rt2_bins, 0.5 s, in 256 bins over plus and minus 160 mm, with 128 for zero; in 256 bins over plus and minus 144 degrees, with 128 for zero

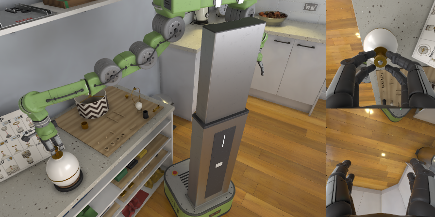R 232 -541 939, 0 0 -100, 71 71 0, 126, tips 18 -74 147, 18 74 147, -18 74 147, -18 -74 147. L 13 804 997, 1 0 -100, 92 39 0, 21, tips 18 19 146, 18 -18 146, -18 -19 146, -18 19 146. Base. Camera -821 639 1734, 72 -32 -61, -42 -90 -3

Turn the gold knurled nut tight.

0 128 128 128 128 128 128 0 128 128 128 128 128 128 128 128 128 128 128 128 128 128 128 128 128 182 212 128 128 128 128 128 128 128 128 128 128 128 128 128 128 128
